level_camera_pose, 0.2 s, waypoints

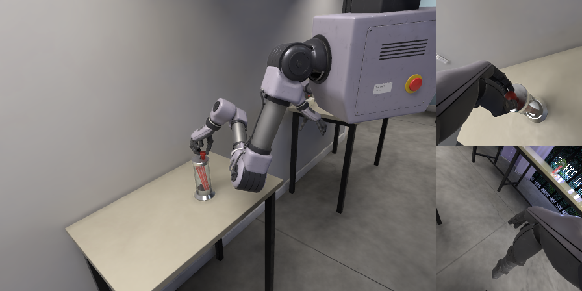R 464 629 1373, -2 100 6, 93 4 -38, 96, tips 15 -12 123, 26 105 124, 5 106 125, -16 106 122, -40 102 103. L -106 541 1037, -1 100 1, 97 1 -23, 17, tips 14 -30 124, 22 -62 125, 5 -64 124, -12 -43 56, -28 -40 51. Base. Camera 763, -3 45 89, 100 8 0
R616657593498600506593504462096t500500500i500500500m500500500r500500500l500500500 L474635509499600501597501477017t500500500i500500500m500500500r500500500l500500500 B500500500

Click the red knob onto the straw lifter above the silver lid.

L475640509500600500597500477003t505461481i498520492m500519491l500500499
